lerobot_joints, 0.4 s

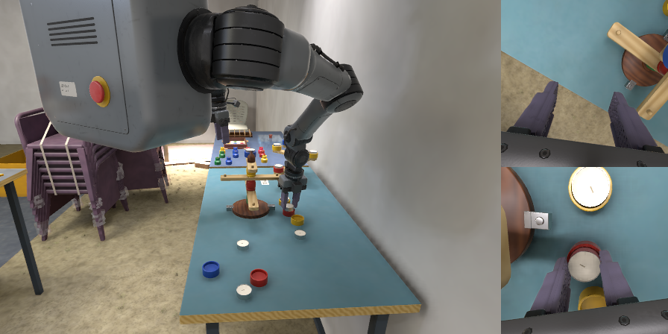R joints 81 14 -124 65 -45 5 -83, 567 -107 843, 9 12 -99, 77 -64 0, 37. L joints 104 32 -117 85 -65 11 -69, 583 216 1055, 10 -6 -99, -54 -84 0, 62. Torso joints 517. Base. Camera -364 -499 1336, 81 49 -33, 52 -85 1
{"right_j1.pos": 80.9, "right_j2.pos": 13.6, "right_j3.pos": -123.7, "right_j4.pos": 65.4, "right_j5.pos": -44.9, "right_j6.pos": 5.2, "right_j7.pos": -83.4, "right_grip.pos": 39, "left_j1.pos": 103.6, "left_j2.pos": 32.3, "left_j3.pos": -116.9, "left_j4.pos": 84.6, "left_j5.pos": -65.1, "left_j6.pos": 10.9, "left_j7.pos": -69.3, "left_grip.pos": 66, "t1.pos": 517.3, "forward.pos": 0.0, "left.pos": 0.0, "turn_left.pos": 0.0}

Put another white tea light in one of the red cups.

{"right_j1.pos": 80.1, "right_j2.pos": 13.2, "right_j3.pos": -123.9, "right_j4.pos": 64.3, "right_j5.pos": -44.4, "right_j6.pos": 5.2, "right_j7.pos": -83.7, "right_grip.pos": 35, "left_j1.pos": 103.6, "left_j2.pos": 32.3, "left_j3.pos": -116.9, "left_j4.pos": 84.6, "left_j5.pos": -65.1, "left_j6.pos": 10.9, "left_j7.pos": -69.3, "left_grip.pos": 66, "t1.pos": 517.3, "forward.pos": 0.0, "left.pos": -0.1, "turn_left.pos": 0.0}
